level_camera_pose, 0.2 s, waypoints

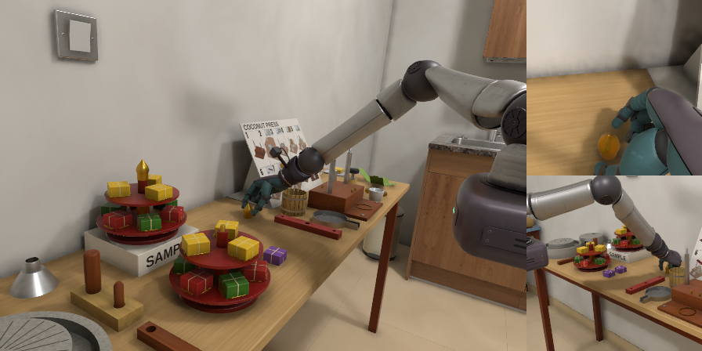R -17 365 1028, -47 83 -29, -51 1 86, 30, tips 15 16 124, 15 78 125, 6 43 74, -10 40 66, -21 39 60. Base. Camera 395, 2 25 97, 100 -7 0
R496591507453583471449501586030t500500500i500500500m500500500r500500500l500500500 B500500500

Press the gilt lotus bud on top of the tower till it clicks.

R496591507453583471449500586024t500505500i500496500
